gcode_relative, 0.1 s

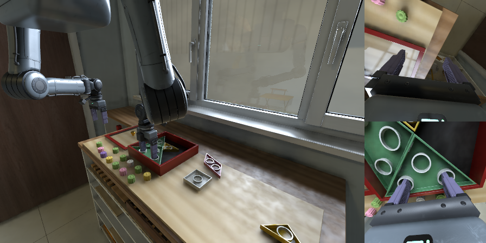R 246 -60 796, 0 0 -100, -17 -99 0, 76. L 270 360 870, 0 0 -100, 0 100 0, 94. Base. Camera -236 -567 1206, 79 51 -35, 55 -84 1

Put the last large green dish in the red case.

T1 G91 G1 X0.2 Y0.0 Z-5.6 A-0.1 B0.2 C0.1 S37.1
